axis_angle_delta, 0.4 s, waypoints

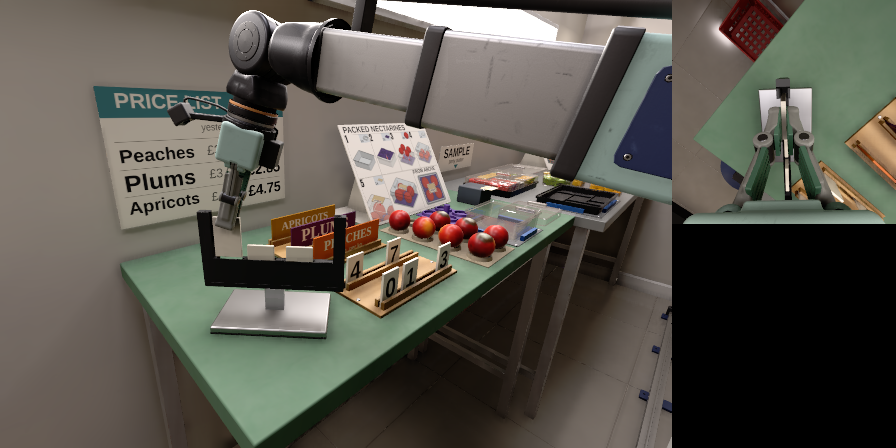R 189 -690 162, 20 -22 -96, -75 -66 0, 4. Base. Camera 423 -257 321, -69 -64 -33, -69 72 3

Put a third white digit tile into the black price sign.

position: 0.0 0.0 -3.6; gripper: 0.0
base: 0.0 0.0 0.0
